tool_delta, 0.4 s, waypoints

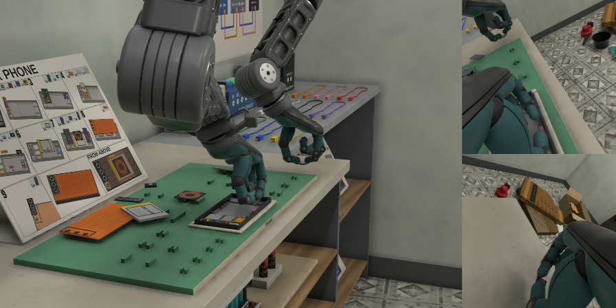R 156 400 1516, 1 100 -7, 98 0 20, 3, tips 18 33 106, 19 58 108, 6 44 65, -10 42 58. L 38 388 1205, 17 98 -12, -39 -5 -92, 8, tips 18 -31 106, 18 -63 108, 7 -43 73, -10 -40 65. Base. Camera 419, 0 24 97, 100 1 0

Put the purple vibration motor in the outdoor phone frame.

R500500500500500500497t501504499i501496499m500500500r500500500 L498511485500500500501t500500500m500500501r500500501
